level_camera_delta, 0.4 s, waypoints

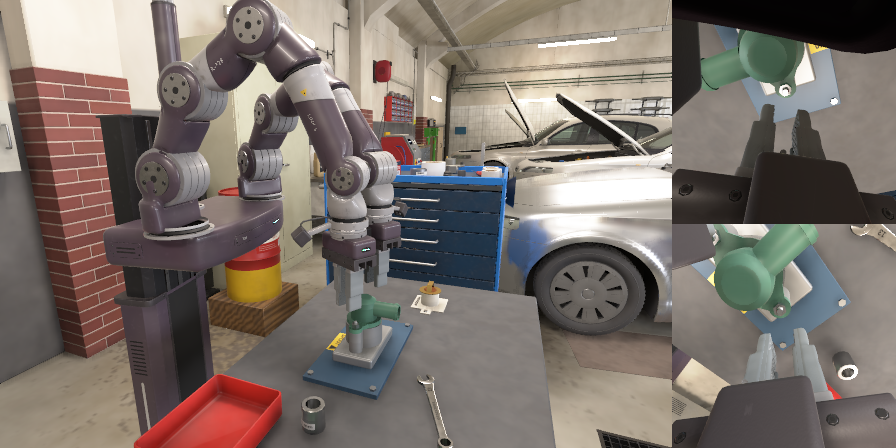R 17 296 651, -1 100 1, 59 1 -81, 20. L 76 294 754, 0 100 0, -59 0 81, 20. Base. Camera 433, 0 23 97, 100 2 0

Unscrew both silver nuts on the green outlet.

R504545506500499499500 L500547499499500500500 B500500500
